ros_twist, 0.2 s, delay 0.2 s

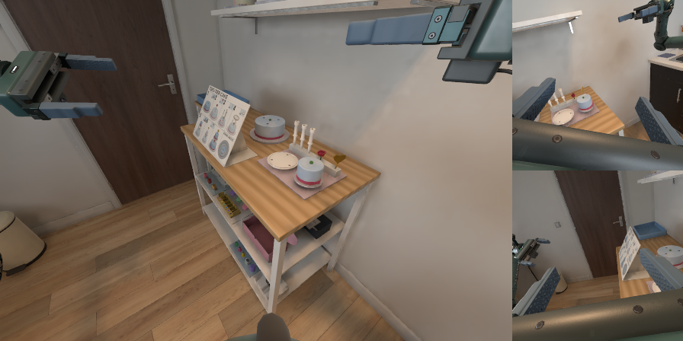R 421 -130 521, 71 70 -7, 70 -71 -4, 110. L 465 307 445, 26 -96 -7, -89 -21 -41, 110. Base. Camera 116 6 528, 80 6 -59, 7 -100 0

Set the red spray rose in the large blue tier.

right_twist: {linear: {x: 0.000, y: 0.000, z: 0.000}, angular: {x: 0.00, y: 0.00, z: 0.00}}
right_gripper: {position: 0.110}
left_twist: {linear: {x: 0.035, y: -0.058, z: -0.011}, angular: {x: 0.03, y: 0.21, z: 0.00}}
left_gripper: {position: 0.110}
cmd_vel: {linear: {x: 0.000, y: 0.000}, angular: {z: 0.00}}
